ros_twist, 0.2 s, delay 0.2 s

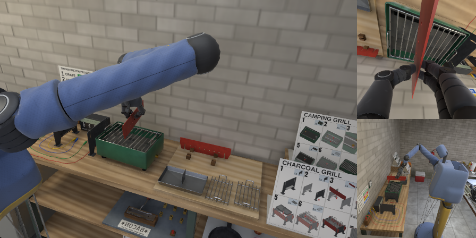R 721 -180 295, 41 19 -89, -32 95 5, 0, tips 0 -11 176, 15 8 178, -15 8 178. Base. Camera -262 -894 932, 80 37 -48, 44 -90 5

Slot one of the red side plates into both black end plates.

twist: {linear: {x: -0.049, y: 0.207, z: -0.014}, angular: {x: 0.00, y: 0.00, z: 0.93}}
gripper: {position: 0.000}
thumb: {thumb_x: 0.000, thumb_y: 0.000, thumb_z: 0.000}
index: {index_x: 0.000, index_y: 0.000, index_z: 0.000}
middle: {middle_x: 0.000, middle_y: 0.000, middle_z: 0.000}
cmd_vel: {linear: {x: 0.000, y: 0.000}, angular: {z: 0.00}}
